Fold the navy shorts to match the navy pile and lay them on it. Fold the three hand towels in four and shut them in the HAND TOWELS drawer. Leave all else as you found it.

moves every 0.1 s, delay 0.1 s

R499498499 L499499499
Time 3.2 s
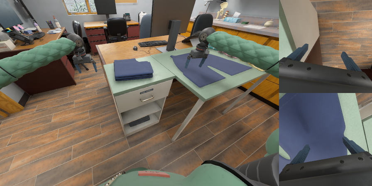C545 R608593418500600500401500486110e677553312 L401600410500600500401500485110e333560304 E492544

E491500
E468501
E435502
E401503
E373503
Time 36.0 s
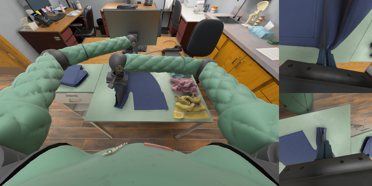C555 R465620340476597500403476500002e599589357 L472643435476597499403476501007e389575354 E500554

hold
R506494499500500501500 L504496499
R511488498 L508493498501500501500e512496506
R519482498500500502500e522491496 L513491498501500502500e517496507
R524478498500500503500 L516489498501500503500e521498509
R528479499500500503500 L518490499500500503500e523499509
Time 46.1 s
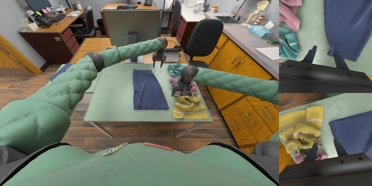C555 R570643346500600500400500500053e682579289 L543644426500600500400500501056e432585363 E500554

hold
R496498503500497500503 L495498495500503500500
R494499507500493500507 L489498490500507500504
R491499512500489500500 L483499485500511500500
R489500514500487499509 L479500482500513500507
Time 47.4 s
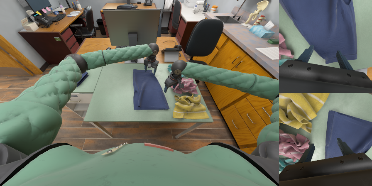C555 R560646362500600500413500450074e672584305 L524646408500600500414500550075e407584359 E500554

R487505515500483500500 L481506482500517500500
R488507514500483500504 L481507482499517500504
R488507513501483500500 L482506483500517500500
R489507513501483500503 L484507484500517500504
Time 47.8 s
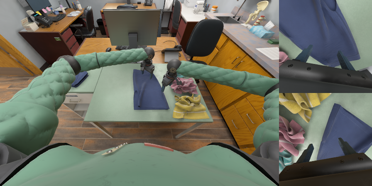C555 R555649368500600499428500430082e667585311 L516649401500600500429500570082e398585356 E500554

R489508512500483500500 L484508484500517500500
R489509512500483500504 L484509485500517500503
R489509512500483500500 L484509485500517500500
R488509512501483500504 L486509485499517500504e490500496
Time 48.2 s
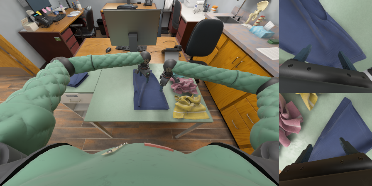C555 R551653374500600499448500415089e663587316 L510653395500600501448499586089e391586353 E500554

R489509511501483500500 L487510486499517500500
R489511511500482500500e485501516 L487511486500517500500
R490513510500482500500e484503515 L488513487500517500500
R490516510500483500500 L488517488500517500500
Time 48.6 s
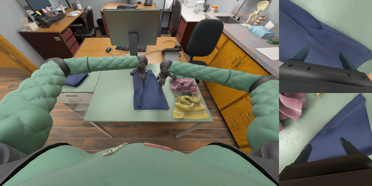C555 R547658379500600500471500404093e658588321 L505658389500600500471500596093e386585351 E500554

R490519507500485500500 L490519489500516500500
R492519507501487500500 L493518491500514500500
R494515504501490500500 L495515493500510500500
R496510502500493500500 L496510496500507500500
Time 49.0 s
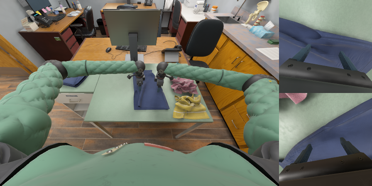C555 R543666383500600500493500400093e654590325 L501666385500600500494500600093e383587348 E500554

R498504501500496500500 L497504497
R499500500
L499499499
hold
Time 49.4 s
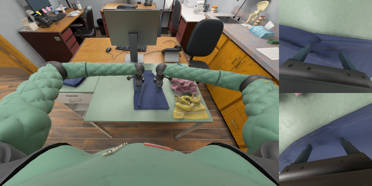C555 R543669384500600500500500400093e652592325 L500669384500600500500500600093e382588348 E500554

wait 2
R500501499 L499501499
R500503499 L499504499
R500505499 L499506499
R500505499 L499506499
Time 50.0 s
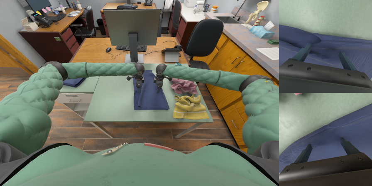C555 R543670384500600500500500400093e652592325 L500670384500600500500500600093e382589348 E500554

R500505499 L498506499
R500504499 L498505499
R499502499 L499502499
R499500499
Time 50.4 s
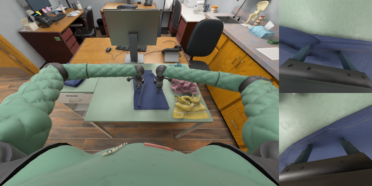C555 R543673384500600500500500400093e652593325 L500673384500600500500500600093e382591347 E500554

hold
L499499499
hold
R499500499 L499500499
R499501499 L499501499
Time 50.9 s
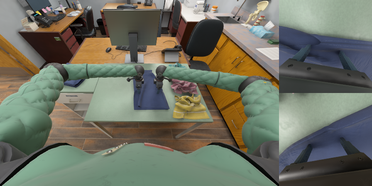C555 R543673384500600500500500400093e652593325 L500673384500600500500500600093e382591347 E500554

R499502499 L499502499
R499502499 L500502499
R499502499 L500502499
R499502499 L499502499
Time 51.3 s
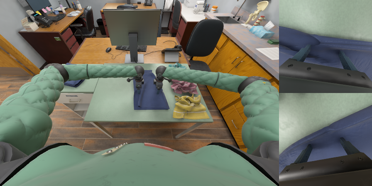C555 R543674384500600500500500400093e652594325 L500674384500600500500500600093e382591347 E500554

R499502499 L499502499
R499502499501501500490 L499502499501500500490
hold
R500501499500500499500
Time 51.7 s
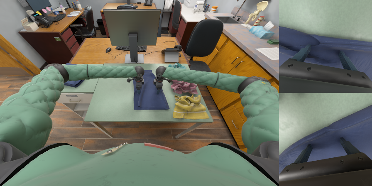C555 R543675384500600501499501400093e652594325 L500675384500600501500499600090e383592347 E500554

hold
R499502499
R499502499500500500500
hold
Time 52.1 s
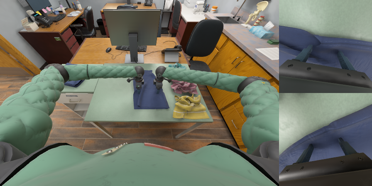C555 R543675384500600500500500400084e652594325 L500675384500600501500499600084e383592347 E500554

hold
R500501499500500500490 L499502499500500500490
hold
hold
hold
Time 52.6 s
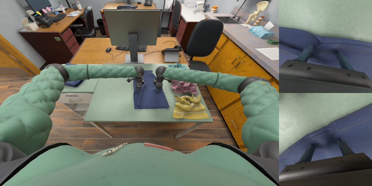C555 R543675385500600500500500400074e652594325 L500675385500600500500500600074e383592347 E500554

R499502499500500500490 L499501499500500500490
L499501499500500500490
R500501499500500499490 L499502499500500500490
L499502499500500500490
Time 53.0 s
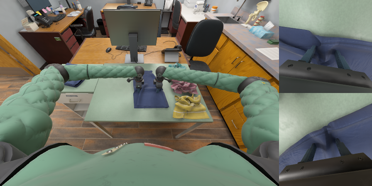C555 R543675385500600500500500400065e652594325 L500675385500600500500500600064e383592347 E500554

hold
R499502499500500500500
R499502499500500500490 L499501499500500500490
R500501499500500500490 L499501499500500500490
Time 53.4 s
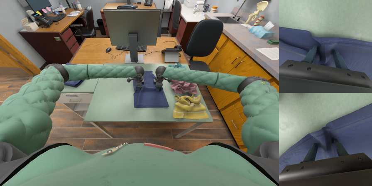C555 R543675385500600500500500400055e652594325 L500675385500600500500500600055e383592347 E500554

R500502499500500500490 L499502499500500500490
R500502499500500500490 L499502499500500500490
R500501499500500500490
hold
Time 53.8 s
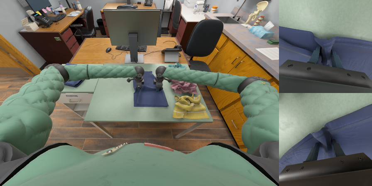C555 R543675385500600500500500400036e652594325 L500675385500600500501500600035e383592347 E500554

R500502499500500499490 L499502499500500500490
R500502499500500499490 L499502499500500500490
R499502499500500500490 L498502499
hold
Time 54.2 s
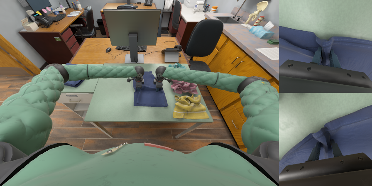C555 R543675385500600500500500400027e652594325 L500675385500600500501500600026e383592347 E500554

R500501499500500499490 L499501499500500500490
R500502499500500499490 L499502499500500500490
L498502499500500500490
hold
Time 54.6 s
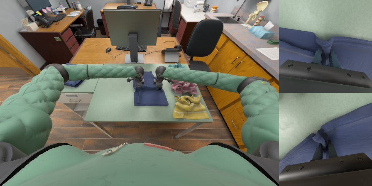C555 R543675385500600500500500400017e652594325 L500675385501600500501500600017e383592347 E500554

R500501498500500500491 L499502499500499501492
hold
R500502499500500500495 L499502499500500500495
R500502499500500499495 L498502499500500500495
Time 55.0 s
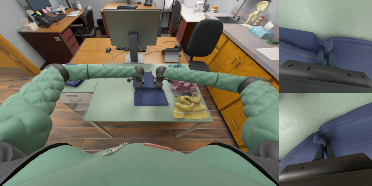C555 R543675384500600500500500400009e652594325 L500675385500600500500500600009e383592347 E500554

hold
hold
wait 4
R500495499500500500500 L498495499
R500488499 L498488499
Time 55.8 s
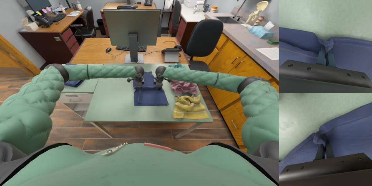C555 R543675385500600500500500400007e652594325 L500675385500600500500500600007e383592347 E500554

R500478499 L499478499
R500471498 L499471499
R501466498 L498465499
R501464499 L498464499
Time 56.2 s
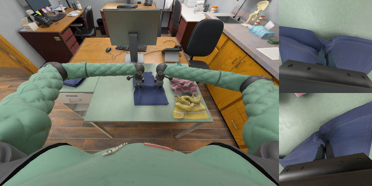C555 R543667384500600500500500400007e653591324 L500667384500600500500500600007e381589347 E500554

R500463500 L498463499e501482506
R500463500 L499463500
R500463501e500483507 L499463500
R500464501 L499464500
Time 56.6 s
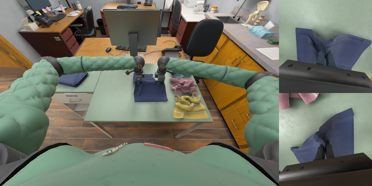C555 R543652384500600500500500400007e655586326 L500652384500600500500500600007e380581349 E500554

R500463501 L498463501
R500463501 L498463502
R500462503 L499463502
R500463504 L499463503
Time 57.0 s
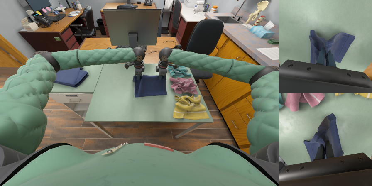C555 R543638385500600500500500400007e656579327 L500638385500600500500500600007e379574350 E500554

R500463505 L499463504e503482505
R500464505 L498464505
R500463507 L498464506
R500463507 L499462507
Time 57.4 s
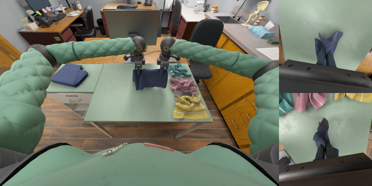C555 R544623387500600500500500400007e656573329 L500624387500600500500500600007e379567351 E500554

R500463508e493484510 L499463508
R500464508e493483510 L499464508
R500466508 L498466507
R500471507 L498471506
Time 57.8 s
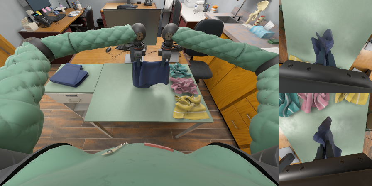C555 R544609390500600500500500400007e655566331 L500609390500600500500500600007e380560353 E500554

R499477505 L498477505
R500484504 L498484503
R500490502 L499491502e503495502
L499496500
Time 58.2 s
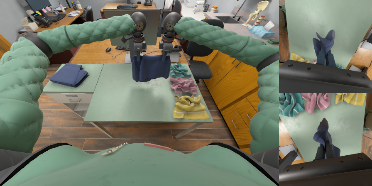C555 R544600393500600500500500400007e653562333 L500600393500600500500500600007e380555353 E500554

hold
hold
hold
hold
